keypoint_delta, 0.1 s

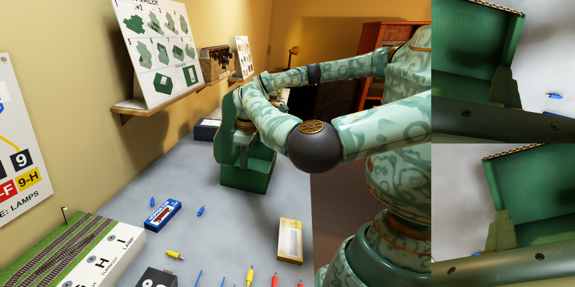R 170 371 859, -1 100 -2, -36 -2 -93, 0. L 91 372 655, -1 100 0, -35 0 -94, 0. Base. Camera 465, 0 42 91, 100 -1 0

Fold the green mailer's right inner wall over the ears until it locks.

R507487506516500539488498464 L503493493498499494502499502 B500500500
